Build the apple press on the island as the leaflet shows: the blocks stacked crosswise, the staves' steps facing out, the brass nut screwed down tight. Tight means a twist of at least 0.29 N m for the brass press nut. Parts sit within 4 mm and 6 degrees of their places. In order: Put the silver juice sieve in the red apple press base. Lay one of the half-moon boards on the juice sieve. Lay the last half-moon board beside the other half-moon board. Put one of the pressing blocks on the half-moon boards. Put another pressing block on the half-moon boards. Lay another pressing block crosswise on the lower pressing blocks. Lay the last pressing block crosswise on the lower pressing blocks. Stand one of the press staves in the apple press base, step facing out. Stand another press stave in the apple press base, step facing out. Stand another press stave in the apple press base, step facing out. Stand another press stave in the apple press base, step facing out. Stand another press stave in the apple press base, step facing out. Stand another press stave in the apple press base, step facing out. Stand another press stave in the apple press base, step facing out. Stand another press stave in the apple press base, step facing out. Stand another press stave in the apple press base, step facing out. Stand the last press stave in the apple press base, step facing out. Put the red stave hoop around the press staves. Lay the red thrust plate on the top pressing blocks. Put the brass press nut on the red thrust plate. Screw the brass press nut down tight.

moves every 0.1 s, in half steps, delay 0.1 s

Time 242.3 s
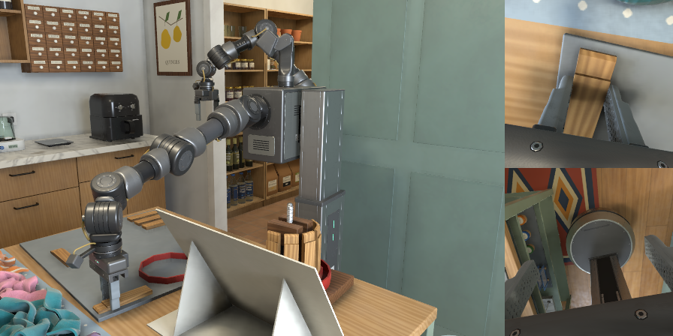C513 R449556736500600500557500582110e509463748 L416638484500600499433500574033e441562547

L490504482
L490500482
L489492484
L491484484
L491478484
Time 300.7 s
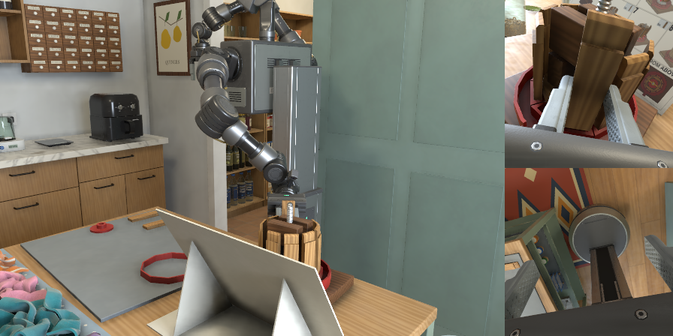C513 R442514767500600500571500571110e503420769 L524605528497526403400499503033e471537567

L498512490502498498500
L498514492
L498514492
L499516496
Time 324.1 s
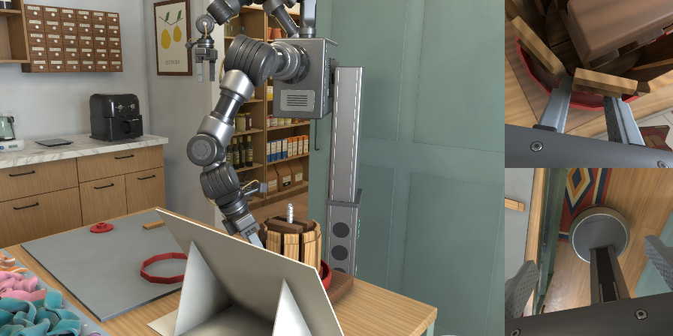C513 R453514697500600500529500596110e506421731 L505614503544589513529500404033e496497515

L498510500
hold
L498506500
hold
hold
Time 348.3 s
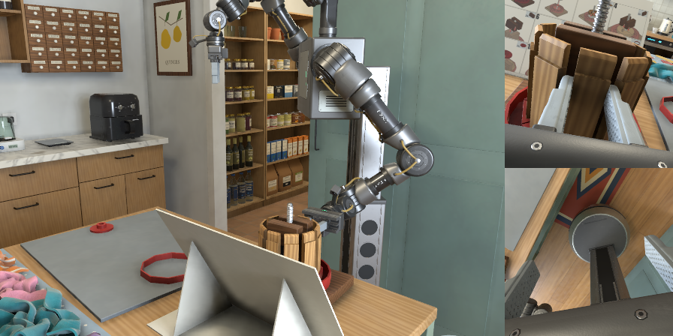C513 R466514660500600500498500600110e505421709 L534606522440500420420500560033e622569576

L498506498502502500500
hold
hold
L498502498500500500500
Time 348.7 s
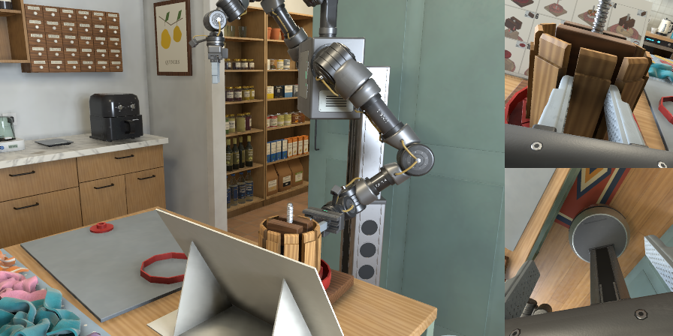C513 R466514660500600500498500600110e505421709 L534606522439500421421499561033e622568575

hold
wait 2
L498504498500500500510
L498504498500500500506
hold
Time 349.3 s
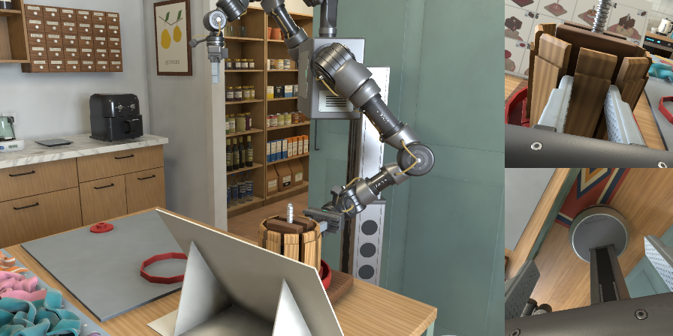C513 R466514660500600500498500600110e505421709 L534606522439500421421499561033e622568575

hold
hold
hold
L498502502
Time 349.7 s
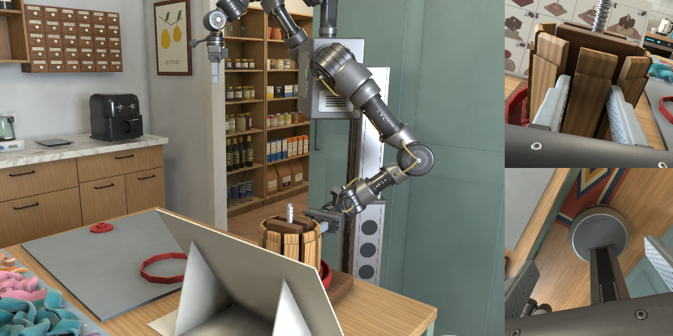C513 R466514660500600500498500600110e505421709 L534606522439500421421499561039e622568575

L499502504
L504498507
L506494511
L509490516
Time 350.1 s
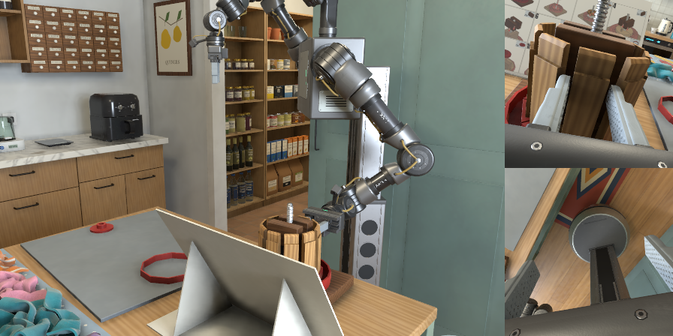C513 R466514660500600500498500600110e505421709 L534606523439500421421499561039e622568576

L512484518
L514472518
L514460518
L509454516
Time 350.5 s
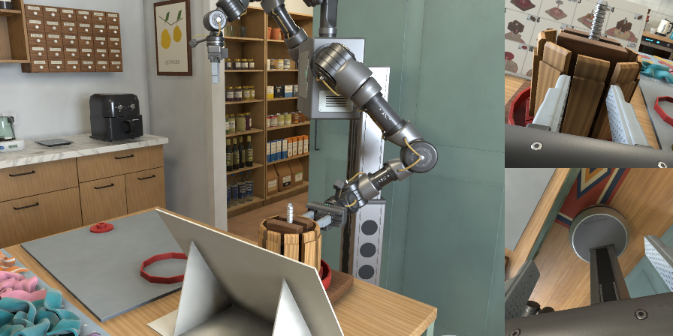C513 R466514660500600500498500600110e505421709 L537602526439500420420499561039e626565578

L507452513
L504454507
L500458502
L498468500
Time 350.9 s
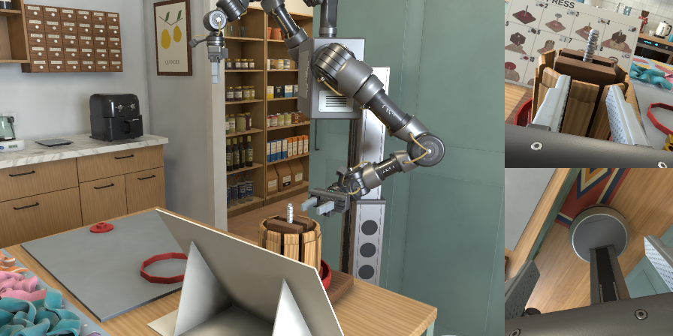C513 R466514660500600500498500600110e505421709 L539592529439500420420499561039e631561578

L498478498
hold
hold
hold
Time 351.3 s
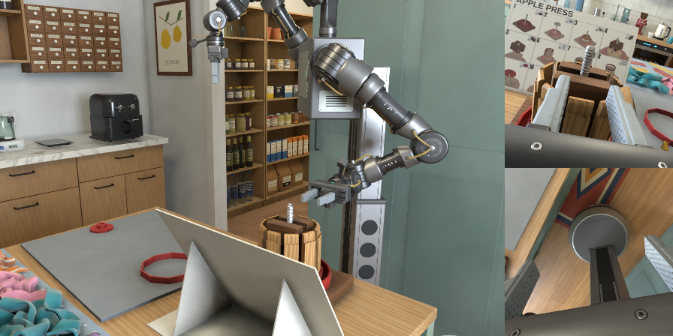C513 R466514660500600500498500600110e505421709 L539587529439500421421499561039e632558577

B501500499
B505500490
B513500474
R492504502 L492502502 B521499456
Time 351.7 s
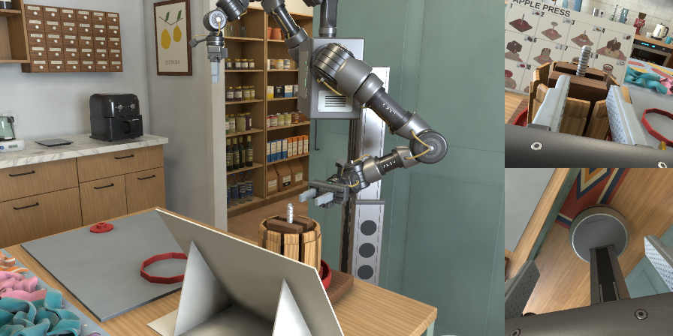C513 R465514662500600500500500600110e505421709 L536587529438500422422499562039e631558577

B528499442
L486502503 B532498435
L491502504 B531498438
B527499447
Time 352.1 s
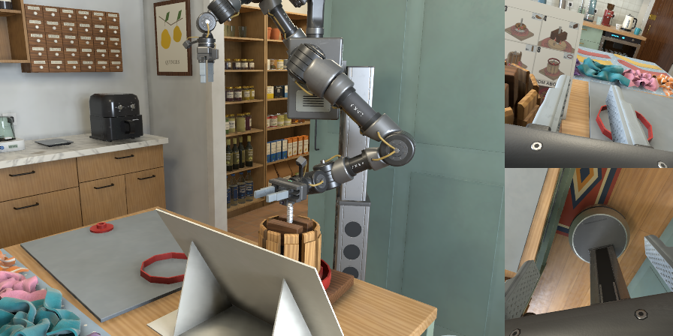C513 R454514682500600500517500599110e503421721 L501587539425500434434499575039e606559570

B521499460
B511500477
L507506486
R507496474 L510510478
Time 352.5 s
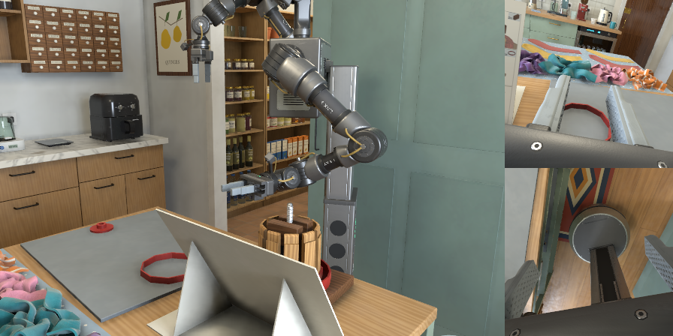C513 R448515698500600498527501596110e502421729 L481586551419500441441500581039e586558567

hold
R500500480
hold
hold
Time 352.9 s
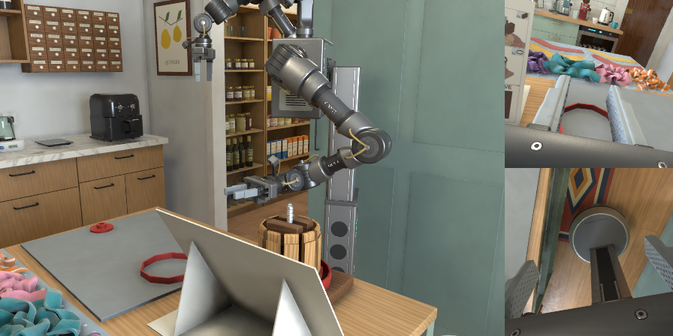C513 R451513691499600500526500596110e503420727 L484588546419500441441499581039e587557566

hold
hold
L494498511
hold
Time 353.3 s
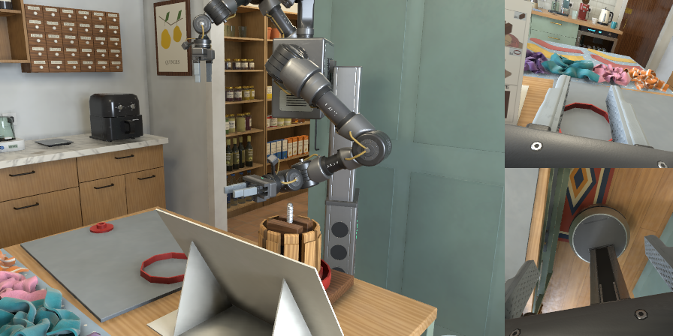C513 R450514696500600499527501596110e502421730 L483587549419500441441499581039e587558568

hold
R500500480 L497510486502502502481
R502498479 L492512489504504501500
L484516499508510500500
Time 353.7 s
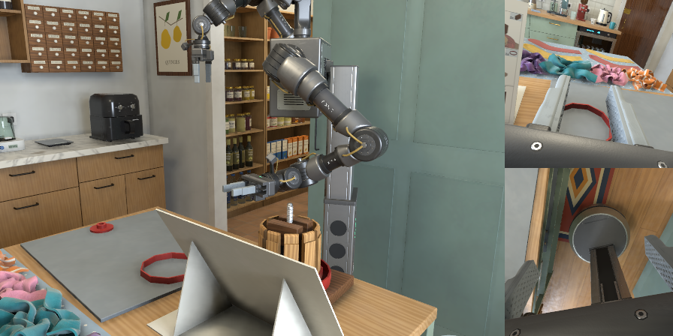C513 R449514696500600499527501596110e502421727 L482587550419500442442499581039e586557566

L470516514510516500500
L457518529513522502500
L446518544513526502500
L438520555515532501500
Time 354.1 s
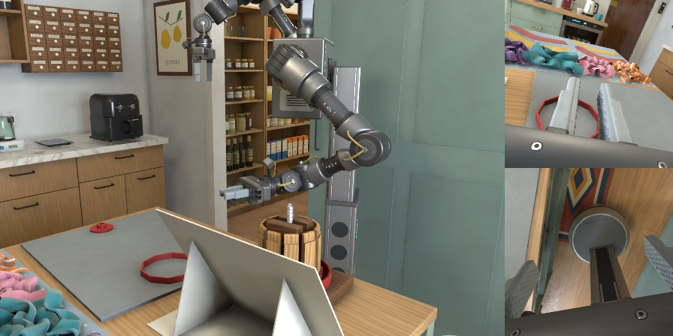C513 R451513692499600500526500596110e502421728 L477590551413503451451492587020e584558563

L435520562516536499500
L435524560518538496500
L439528553520538496500
L446530548519538494500
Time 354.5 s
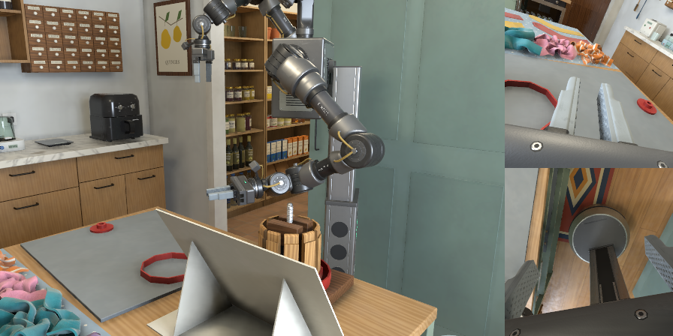C513 R450514696500600499527501596110e502421730 L465593563404507474473482595020e577558554

L452530544519538492500
L454532546518540488500e442476434
L458534545516540487500e437478439
L462534546513538485500e436480446
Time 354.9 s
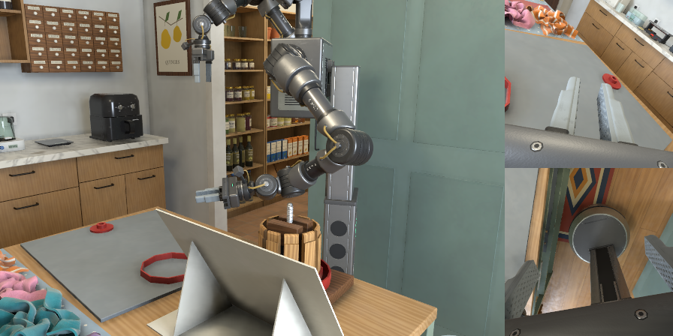C513 R450514696500600499527501596110e502421728 L455598574401515501497471596020e566555542

L467534548513536483500
L469534547510538480500
L473536546508536478500
L477536546505536476500
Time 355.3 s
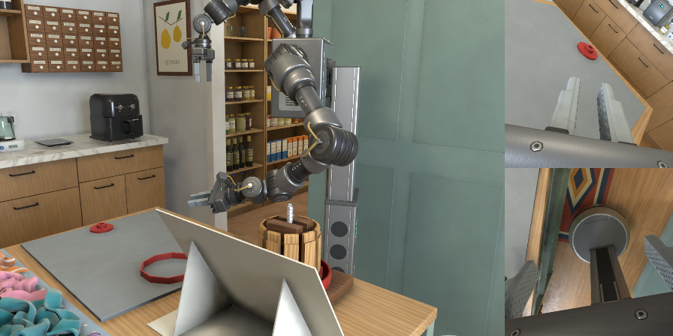C513 R450514693500600500527500596110e502421728 L449605582407525527517463591020e552551531

L478536545503534475500
L482536540500532471500
L486540531496530470500
L491542516494528469500
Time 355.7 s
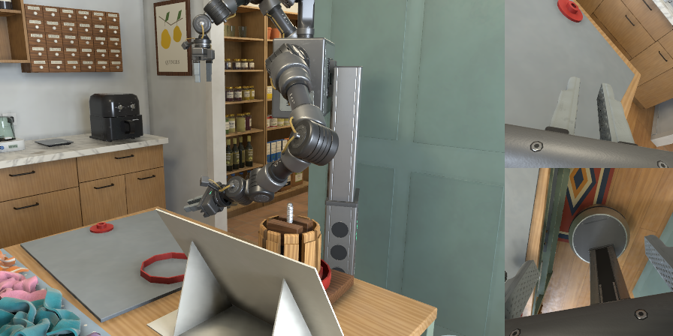C513 R450514695500600500527500596110e502421730 L446612590421539547529457585020e537547524

L495542503491528467500
L498540490489524465500
L498540482487522466500
L501540473483518465500
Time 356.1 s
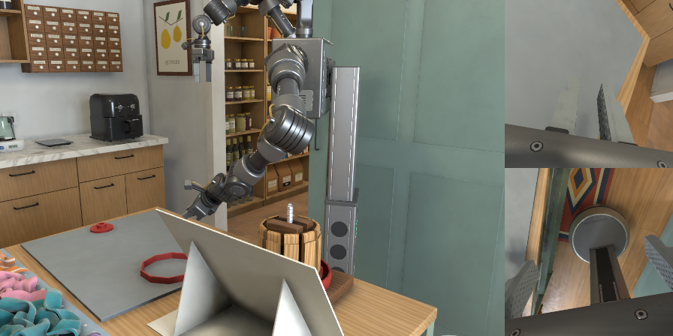C513 R450514695500600499527501596110e502421729 L445619591440557556534455583020e521540519

L500536467479516466500
L498530460475514466500
L497526456475510466500
L496520448471508467500
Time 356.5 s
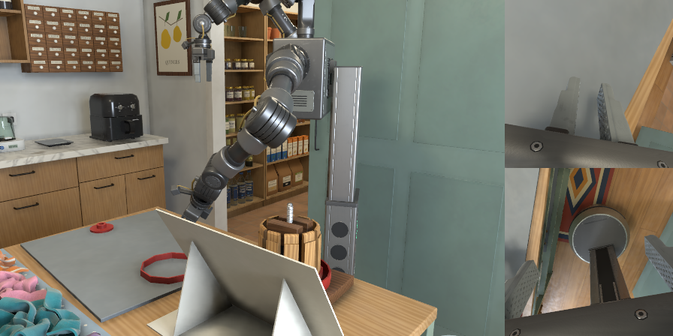C513 R450514693500600500527500596110e502421730 L446625584461576552533459585020e509533517

L496516442469504469500
L497510433468502472500
L498506427468500472500
L496498419466498474500
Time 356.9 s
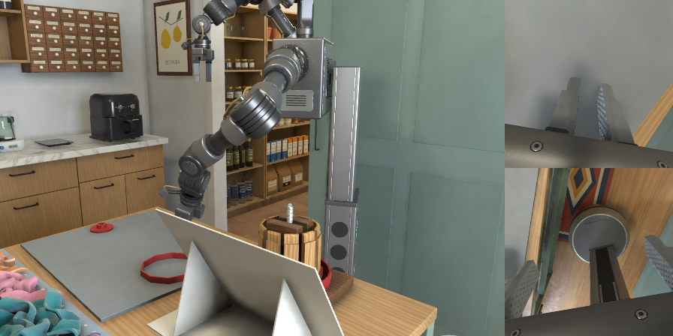C513 R450514695500600499527501596110e502421730 L445627573479591535528471592020e500529518

L497494415465496477500
L496492421467494478500
L494490432470494482500
L495490446474496485500
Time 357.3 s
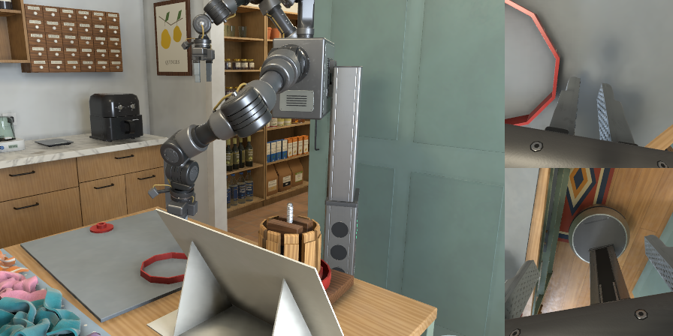C513 R450514694500600500527500596110e502421730 L446625555494599511521490597020e493527520

L496490458480496490500
L496494472486496493500
L498498482491498496500
L498502490495500497500
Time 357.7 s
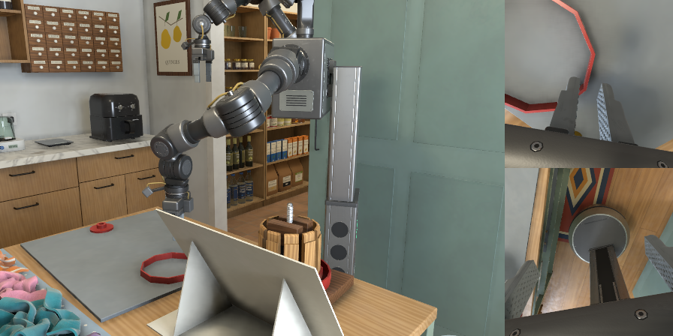C513 R450514695500600500527500596110e502421730 L445622549500600501518499598020e490528521

L497502495
hold
hold
L496508503
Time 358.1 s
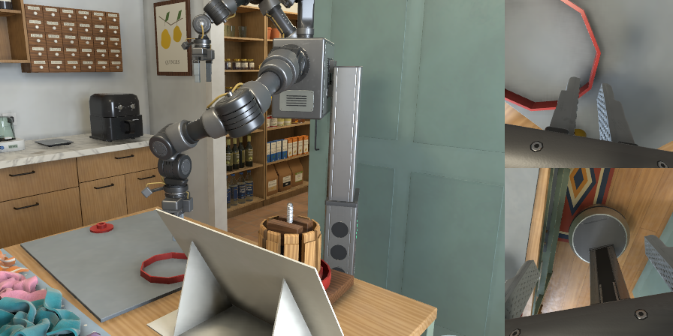C513 R450514694500600500527500596110e502421730 L445622548500600500519500598020e490528521

L496514503
L497524505
L497532505
L497542505
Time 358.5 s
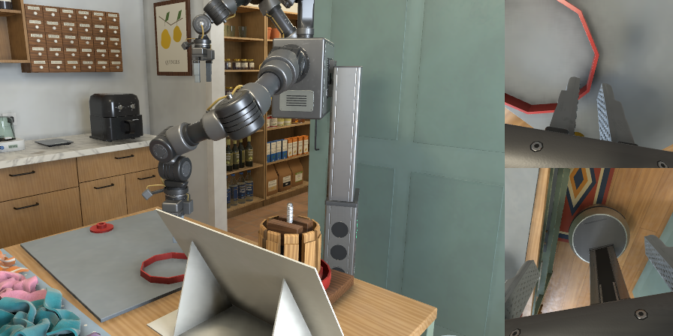C513 R450514694500600500527500596110e502421730 L445625549500600500519500598020e490530521

L497544505500498500500
L497546505
L497542505
L498534502
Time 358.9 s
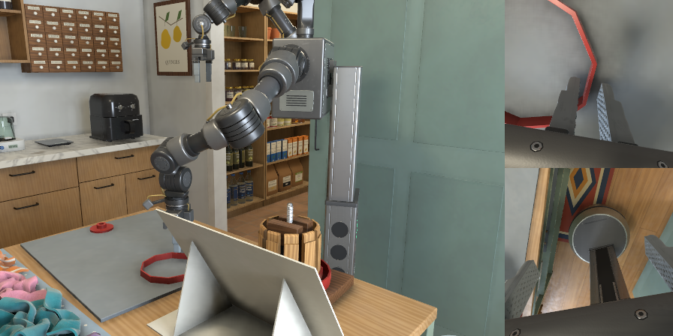C513 R450514694500600500527500596110e502421730 L445634550500600500518500598020e490537524

L496524501
L498516498
L496512501
hold
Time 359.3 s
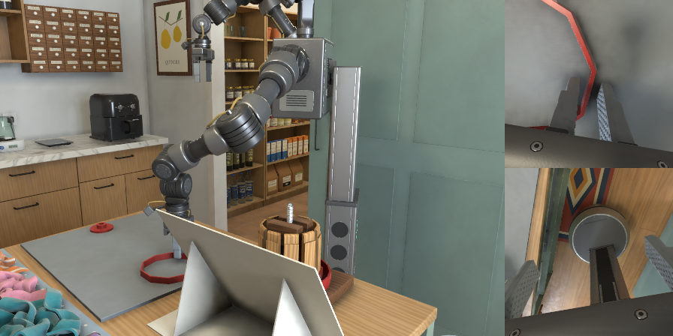C513 R450514694500600500527500596110e502421730 L445637550500600500518500598020e490539525

hold
hold
L498504498500500500480
hold
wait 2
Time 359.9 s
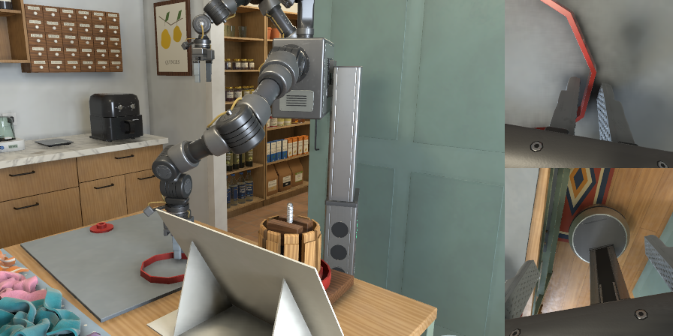C513 R450514694500600500527500596110e502421730 L445637550500600500518500598015e490539525

hold
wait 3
L498500500
L498494500
L498484498
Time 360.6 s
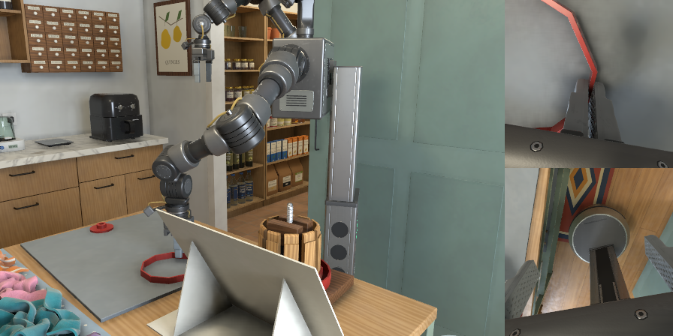C513 R450514694500600500527500596110e502421730 L445637550500600500518500598004e490539525

L497472496
L500460492496500503500
L507446484
L515434474495498503500
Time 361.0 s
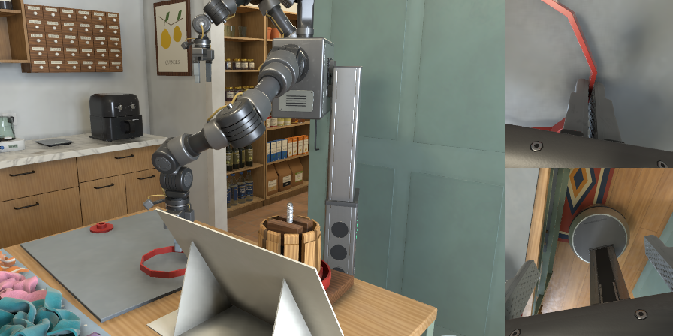C513 R450514694500600500527500596110e502421730 L446631549499600500518500598004e491535523

L522426465495496503500
L532422457493496504500
L542422453493494504500
L551420451495490503500
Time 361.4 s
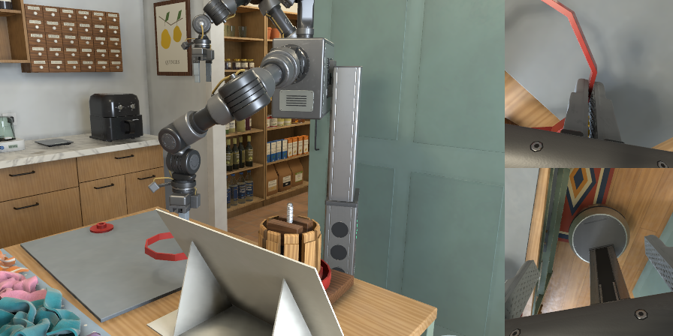C513 R450514694500600500527500596110e502421730 L453614540496600496514505599004e493509515

L562420453496488501500e476292513
L568422454498486498500e485314527
L571424455498482498500e500344533
L577424456498478498500
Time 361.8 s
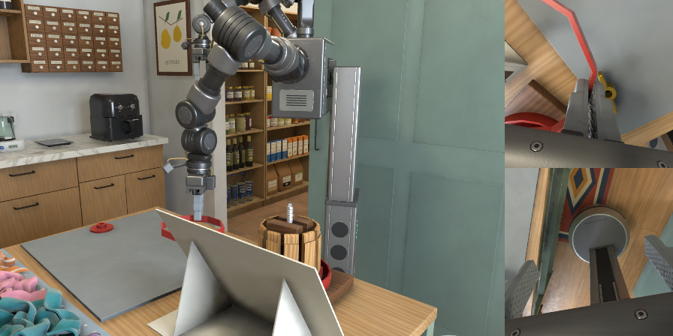C513 R450514694500600500527500596110e502421730 L464600533497600495506506600004e490481517

L580426461500476498500
L583430467502474498500
L582436473504472497500
L582444480504468497500
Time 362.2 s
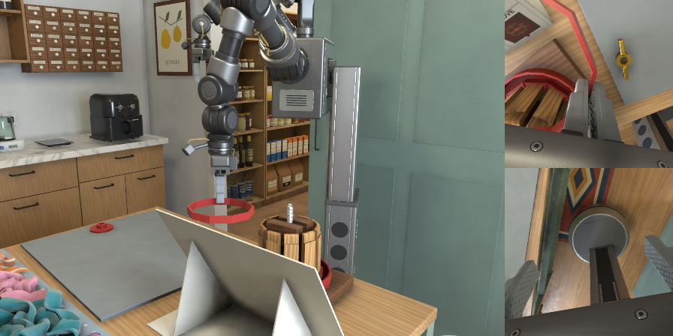C513 R450514694500600500527500596110e502421730 L481586525498600495489504599004e494458523

L583456485505466497500
L582474492506466499500
L578488494506464501500
L571508498506464501500
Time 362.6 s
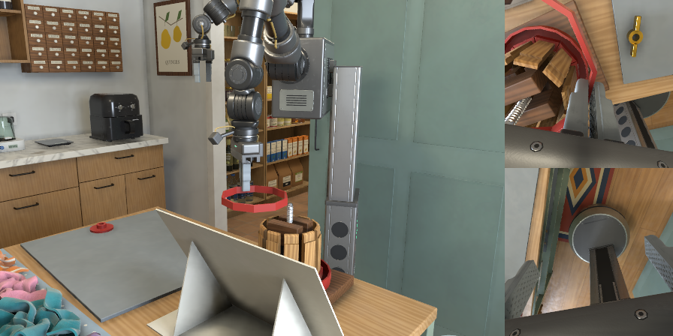C513 R450514695500600500527500596110e502421730 L497578523499600500467500594004e503447527

L561522500504468501500
L550534504504474501500
L536536505502480500500
L523534504500486500500
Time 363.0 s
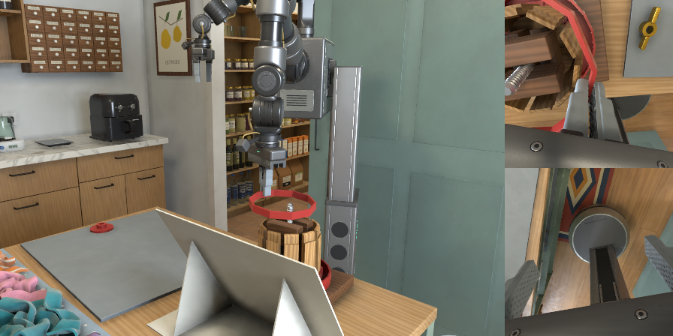C513 R450514694500600500527500596110e502421730 L509582523497600504448495585004e510449524

L513528502500492500500
L505520503500496500500
L500514502
hold
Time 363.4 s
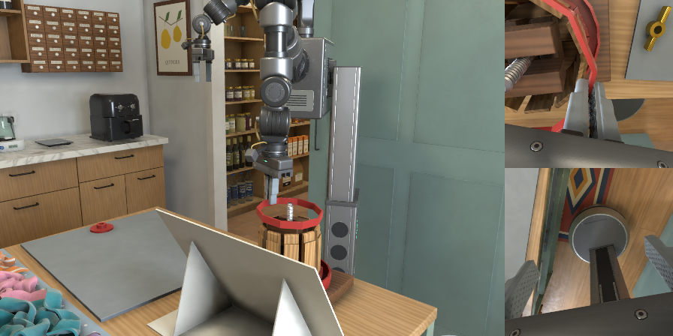C513 R450514694500600500527500596110e502421730 L512588524496600505443494582004e511456520

hold
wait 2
L498502500
L498504500
L498508500
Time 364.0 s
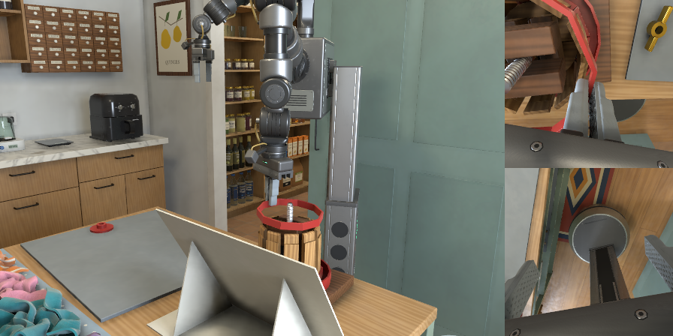C513 R450514694500600500527500596110e502421730 L512588524496600505443494582004e511456520

L496512501498498498500
L496514501
L496512501
L498512498
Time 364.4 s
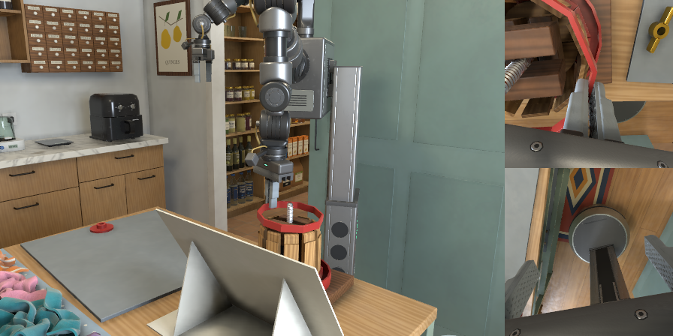C513 R450514694500600500527500596110e502421730 L512590524496600505443494582004e511458519

L498512498
L498512500
L496512503
L496512501
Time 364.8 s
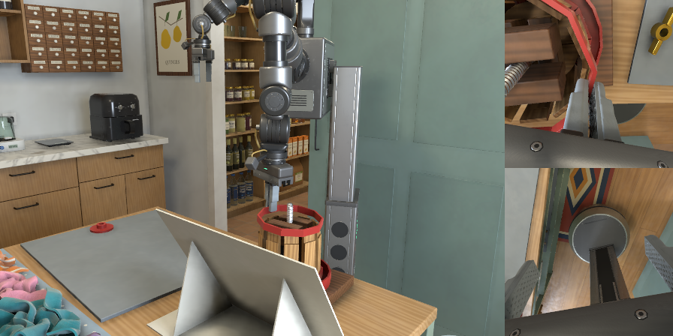C513 R450514694500600500527500596110e502421730 L512592524496600505443494582004e510460518

L498512500
L498512500
L498512500
L498510500
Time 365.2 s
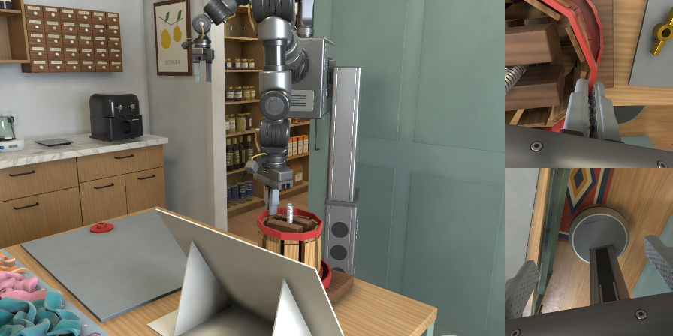C513 R450514694500600500527500596110e502421730 L512595524496600505443494582004e510463517

L498506500
hold
hold
L498504500500500498510
hold
